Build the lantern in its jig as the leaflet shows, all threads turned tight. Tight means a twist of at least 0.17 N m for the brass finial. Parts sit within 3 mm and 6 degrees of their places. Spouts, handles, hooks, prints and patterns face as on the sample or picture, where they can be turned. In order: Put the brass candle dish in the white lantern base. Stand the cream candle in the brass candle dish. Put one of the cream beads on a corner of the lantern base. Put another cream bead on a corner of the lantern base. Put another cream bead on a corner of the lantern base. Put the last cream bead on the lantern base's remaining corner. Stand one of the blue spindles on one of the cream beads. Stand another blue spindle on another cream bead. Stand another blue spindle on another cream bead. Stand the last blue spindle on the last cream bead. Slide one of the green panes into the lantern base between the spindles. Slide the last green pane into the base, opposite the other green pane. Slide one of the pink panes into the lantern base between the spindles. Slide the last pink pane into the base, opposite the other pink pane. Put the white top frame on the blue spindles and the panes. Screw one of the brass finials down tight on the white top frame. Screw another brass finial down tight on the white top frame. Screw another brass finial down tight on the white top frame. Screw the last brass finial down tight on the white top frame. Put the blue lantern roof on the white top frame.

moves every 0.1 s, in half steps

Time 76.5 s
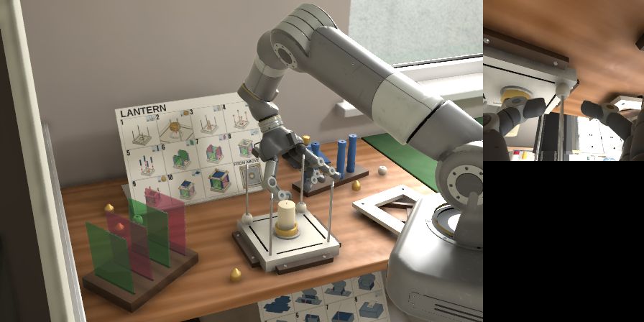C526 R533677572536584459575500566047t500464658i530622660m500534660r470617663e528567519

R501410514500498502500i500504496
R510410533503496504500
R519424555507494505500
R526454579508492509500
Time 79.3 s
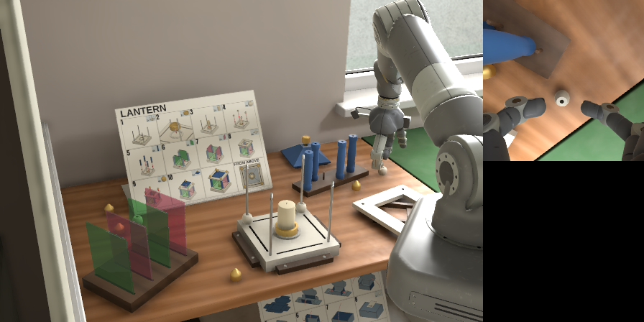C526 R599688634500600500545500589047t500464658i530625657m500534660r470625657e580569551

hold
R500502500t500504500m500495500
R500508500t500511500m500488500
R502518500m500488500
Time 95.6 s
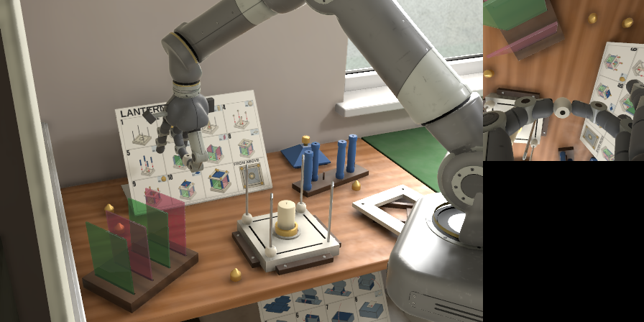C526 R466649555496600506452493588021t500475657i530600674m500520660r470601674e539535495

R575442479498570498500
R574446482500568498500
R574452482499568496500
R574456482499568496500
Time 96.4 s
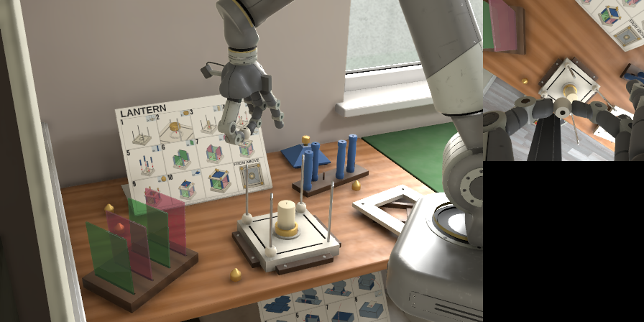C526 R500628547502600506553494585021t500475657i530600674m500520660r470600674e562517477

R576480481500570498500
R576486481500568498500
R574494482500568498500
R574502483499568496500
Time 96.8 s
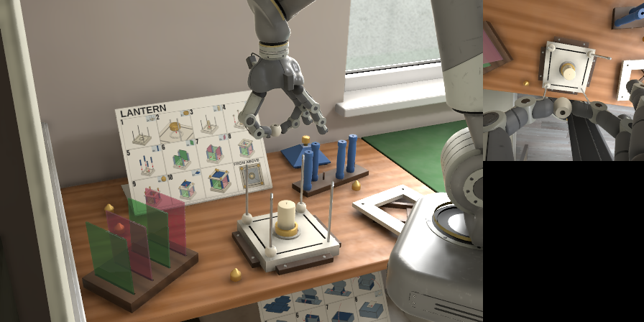C526 R517625542504600504588495547021t500475657i530600674m500520660r470600674e574513473

R574514483500568498500
R574526483500568498500
R576540481500568498500
R574554482500568498500
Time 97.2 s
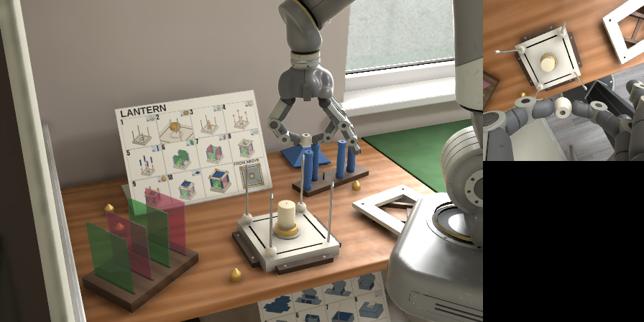C526 R535630538506600500599494489021t500475657i530600674m500520660r470600674e584511471

R564566483500560498500
R553570488500548498500
R535558491500530500500
R518538497500514500500
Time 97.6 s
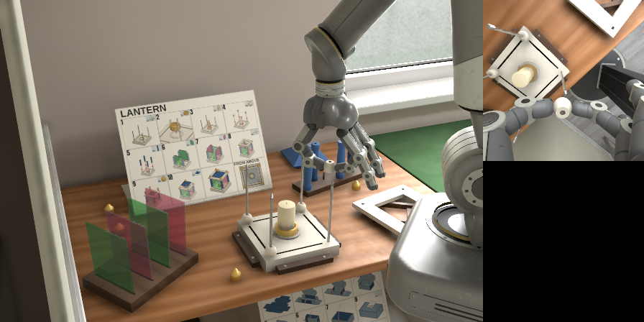C526 R547645535506600497589494454021t500475657i530600674m500520660r470600674e582511473

R506518499500506500500
hold
hold
hold
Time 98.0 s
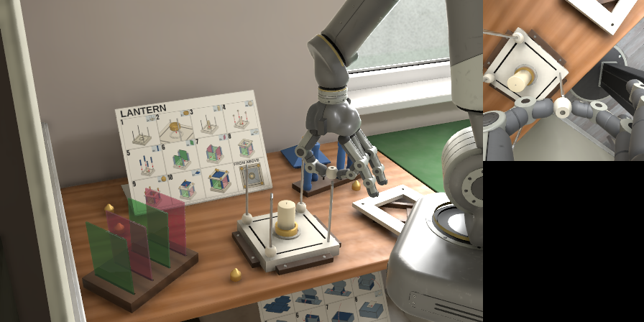C526 R548647535506600497587494452021t500475657i530600674m500520660r470600674e580511473

R502504500
R504508497500500502500
R504510497
R502510500500500502500
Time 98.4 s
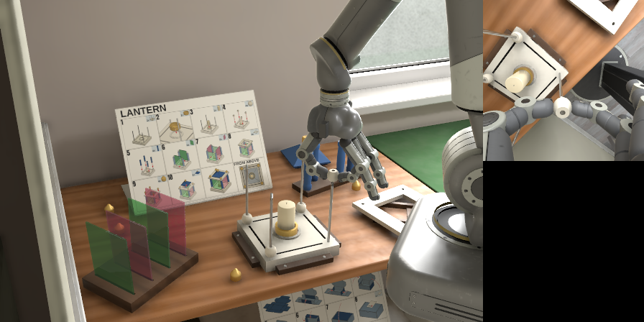C526 R548648534505600497588494452021t500475657i530600674m500520660r470600674e580511474

R500510500
R500508500
hold
hold
hold
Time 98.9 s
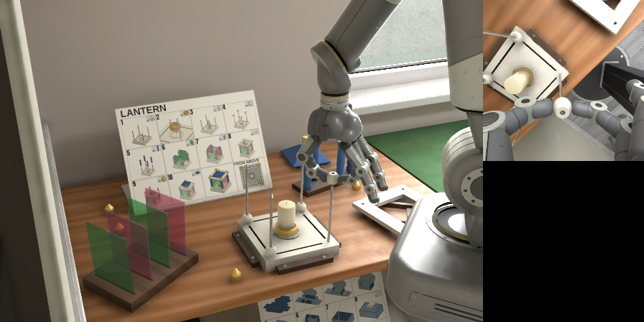C526 R548650534504600497588495452021t500475657i530600674m500520660r470600674e579512474

R500508500t500504499i500498501m500493496r500498501
R500520500t500505499i500497501m500492496r500497502
R500528500i500496502r500496502
R500530500498500500500i500496501r500496502
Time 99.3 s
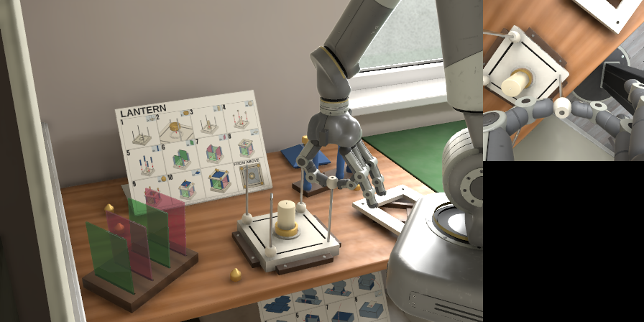C526 R548654534504600497588495452020t500475658i530598675m500519659r470598675e575513475

R500532500489500506500i500497501
R500532500478500512500
R502532502472500516500m500493497
R500534502471500516500
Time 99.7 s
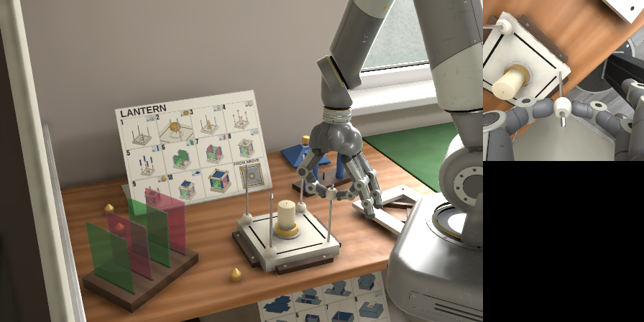C526 R548661534497599483588494453020t500476658i530595676m500519659r470596676e567517484

R500534500471500518500
R500534500471500518500
R502532502469500518500
R500534502469500516500
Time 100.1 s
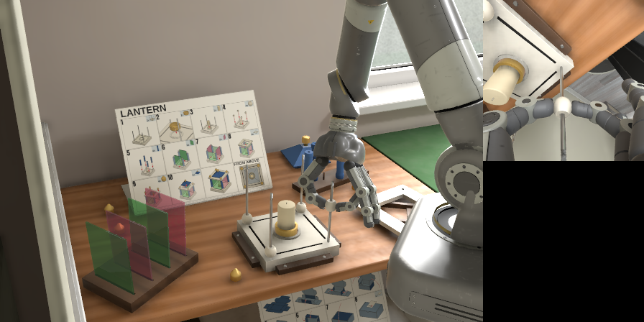C526 R548668533485591462589495454020t500476658i530595676m500519659r470596676e560525502

R500540500476500515500
R500544500484500511500
R502546500
R502550500
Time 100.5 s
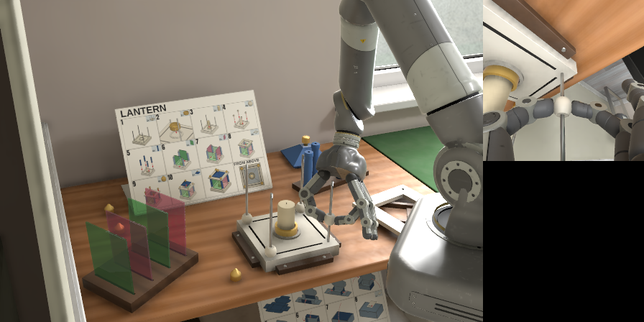C526 R548676533479584450589496455020t500476658i530595676m500519659r470596676e557535516

R500546498500500500500
R500540500
R500528502
R500518500
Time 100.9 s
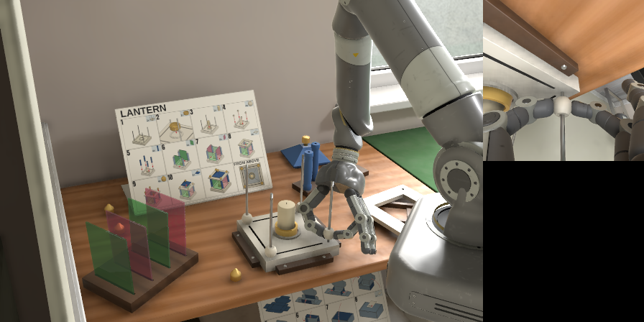C526 R548686533479584450589496455020t500476658i530595676m500519659r470596676e555542521

hold
R500502500
R500500500
hold
Rm500495498r500499500
Rt500501499m500498499
R500498500t500499500m500501500r500501500
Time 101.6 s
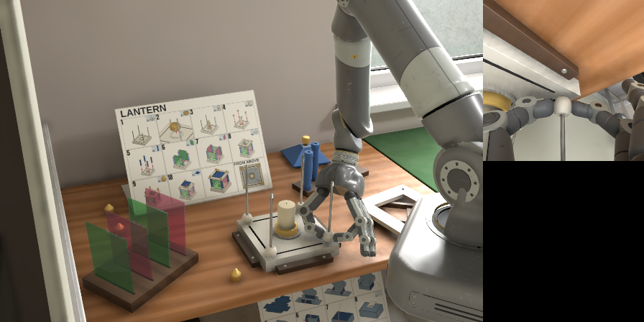C526 R548687533479584450589496455020t500476658i530595676m500519659r470594676e554542522

Rt500498500m500502500r500501500
R500500500t500496500m500503500
Rt500495500m500504500
Rt500488501i500514493m500513500r500514492
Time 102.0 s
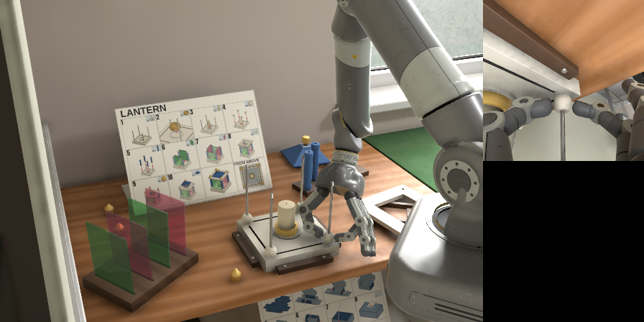C526 R548687533479584450589496455028t500472658i530595676m500523659r470596676e554542522

Rt500490501i500520489r500520488
Ri500517490r500522486
Rt500497500i500515489m500504501r500516489
R503492504i500512491r500510492
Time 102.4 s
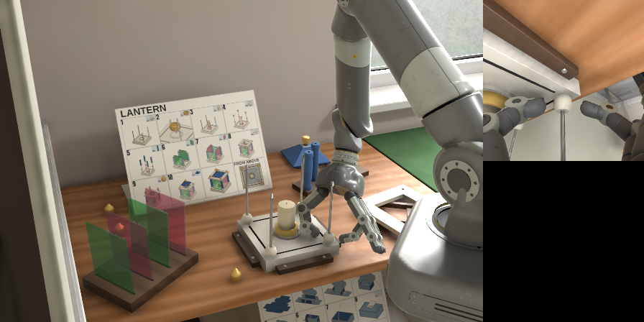C526 R548687533479584450589496455047t500463658i530616663m500534660r470620661e554542522

R504484509t500500499r500506495
R507470517i500506495
R510456520r500502498
R507436517
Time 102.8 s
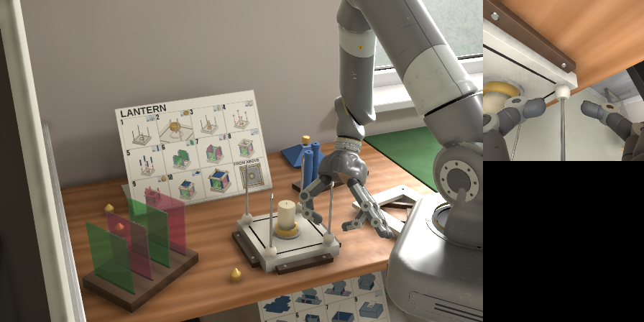C526 R550679537479584450589496455048t500464658i530624657m500534660r470624658e557539519

R503422507
R500424502
R500436498e528464466
R500454500e522476477
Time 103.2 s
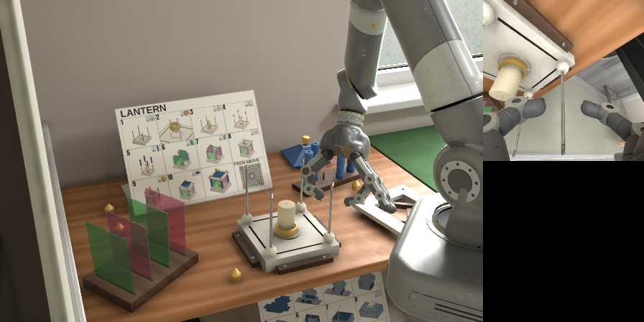C526 R550664538479584451589496455047t500464658i530624657m500534660r470624657e562529511

R500472500e512488488
R500488500
hold
R500500500
hold
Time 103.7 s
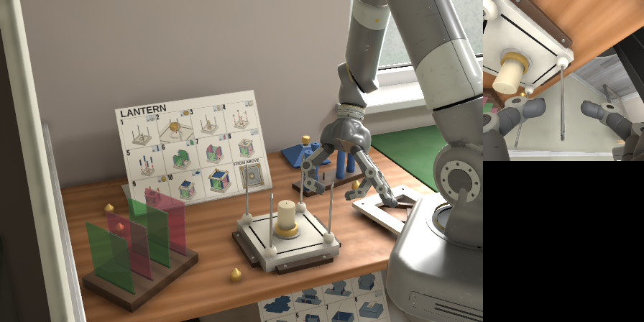C526 R550661538479584450589496455047t500464658i530624657m500534660r470624657e564527509

Rt500499501
Rt500493507m500507506
Rt500478517m500524516
Rt500461519m500543518
Rt500453512m500547511
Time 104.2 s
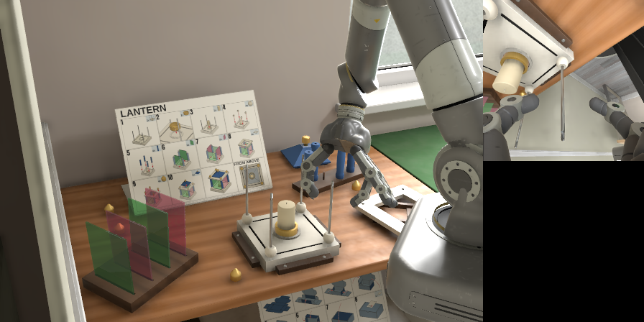C526 R550661538479584450589496455074t500452669i530624657m500549672r470624657e564527509

Rt500468505
Rt500483500m500515499
Rt500491498m500504499
hold
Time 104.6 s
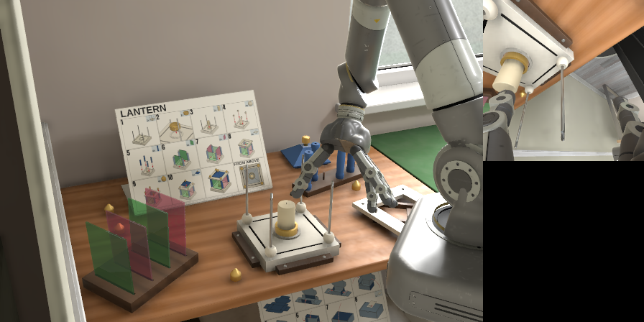C526 R550661538479584450589496455152t500411678i530624657m500590678r470624657e564527509

Rt500500498m500496500
R500492502t500510499m500488500
R500484502m500488500
R499478506t500510499m500489499
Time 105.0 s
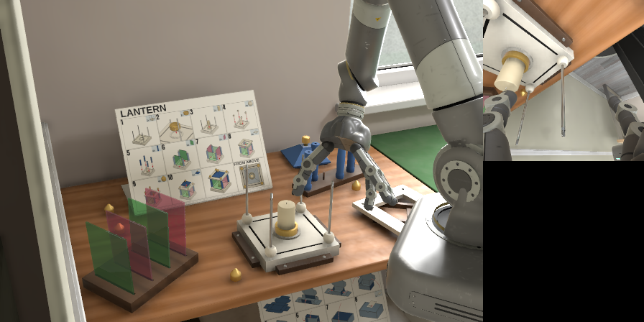C526 R550659538478584450589496455139t500417676i530624657m500580679r470624657e565527508

R498474511502498498500t500508499m500490499
R496468519506496497500t500508500m500489500
R495460525506496497500t500507500m500488500
R495458536507494497500t500507500m500487500
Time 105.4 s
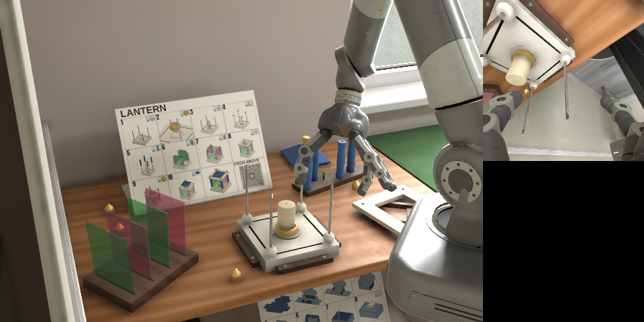C526 R549654541481586452590496456121t500425676i530624657m500569678r470624657e566524504

R494460542509492496500t500507500m500488500
R493464546511492494500t500508500m500488500
R493464550511492494500t500508499m500488500
R492470554513490495500t500509500m500488500
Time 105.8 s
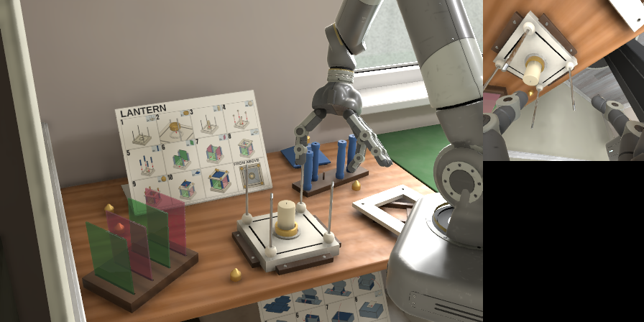C526 R548644552487590458592495462095t500434676i530624657m500552678r470624657e566523502

R491476559513490495500t500509500m500488500
R491480559513490495500t500510500m500488500
R491484559515490495500t500510500m500489500
R491488561515490495500t500510500m500495500
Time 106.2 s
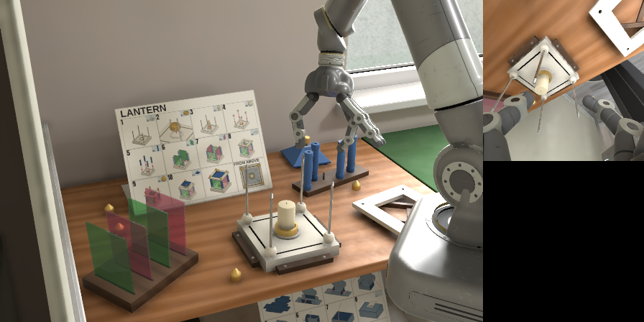C526 R546639565494594467595496469071t500444676i530624657m500539678r470624657e564525504

R491492561515490495500t500510500m500496500
R491500561515490495500t500512500
R491506561516490497500t500512500
R491510561516490497500t500507500
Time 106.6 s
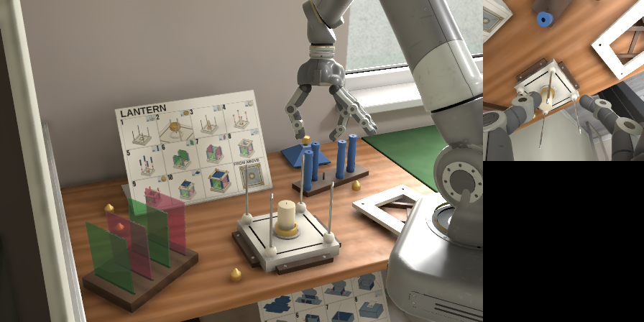C526 R544639579499597478597495476056t500456676i530624657m500535678r470624657e560528507

R493512558516490497500t500502499i500498502m500494499r500499501
R492522554516492497500t500503500i500501500m500499500r500501500
R494530552516492497500i500500501m500498500
R493536550514492497500t500506499i500497503m500495499r500496503
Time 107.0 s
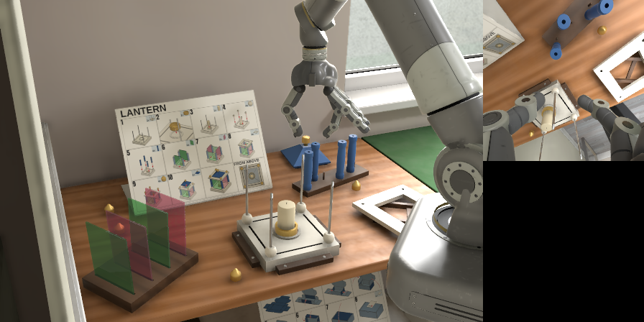C526 R543644592503599488598495482049t500460676i530625657m500532678r470625656e556533512

R494538544512492500500t500501500i500499500m500501500r500499500
R495540538512494500500t500503500i500501499m500502500r500502498
R498540531510496500500i500504496m500504501r500503497
R498534523508496498500i500503497
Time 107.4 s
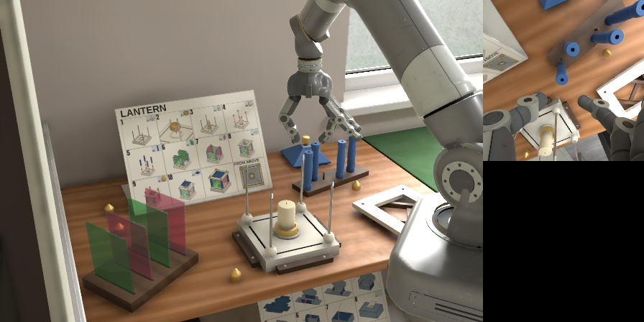C526 R542652601504600496599495487046t500463676i530622660m500533678r470620661e553539517

R499526516506498499500i500504496r500505496
R498520511504498501500i500505496r500503497
R500516508i500503497
R499510504502500500500i500504497r500505496
